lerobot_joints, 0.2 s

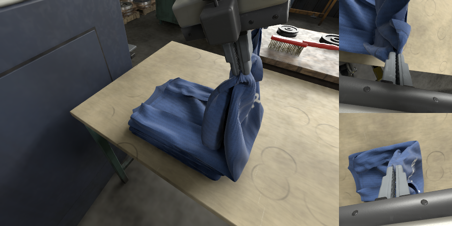R joints 119 38 -92 93 -82 103 84, 477 -193 1135, 22 -13 -97, -51 -86 0, 4. L joints 107 12 -75 104 -78 77 70, 336 -110 1119, 10 -47 -88, -47 -80 37, 3. Torso joints 385. Base. Head 0 49. Camera 118 0 1255, 66 0 -75, 0 -100 0
{"right_j1.pos": 118.6, "right_j2.pos": 38.1, "right_j3.pos": -91.6, "right_j4.pos": 92.8, "right_j5.pos": -81.6, "right_j6.pos": 103.4, "right_j7.pos": 84.2, "right_grip.pos": 4, "left_j1.pos": 106.7, "left_j2.pos": 12.1, "left_j3.pos": -74.6, "left_j4.pos": 104.4, "left_j5.pos": -78.1, "left_j6.pos": 76.5, "left_j7.pos": 70.5, "left_grip.pos": 3, "t1.pos": 384.8, "forward.pos": 0.0, "left.pos": 0.0, "turn_left.pos": 0.0, "pan.pos": 0.0, "tilt.pos": 48.7}

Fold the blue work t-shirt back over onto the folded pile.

{"right_j1.pos": 119.1, "right_j2.pos": 41.1, "right_j3.pos": -91.6, "right_j4.pos": 95.1, "right_j5.pos": -81.5, "right_j6.pos": 104.3, "right_j7.pos": 85.4, "right_grip.pos": 2, "left_j1.pos": 106.4, "left_j2.pos": 10.1, "left_j3.pos": -74.4, "left_j4.pos": 103.1, "left_j5.pos": -78.1, "left_j6.pos": 75.9, "left_j7.pos": 69.2, "left_grip.pos": 1, "t1.pos": 384.8, "forward.pos": 0.0, "left.pos": 0.0, "turn_left.pos": 1.8, "pan.pos": 0.0, "tilt.pos": 48.7}
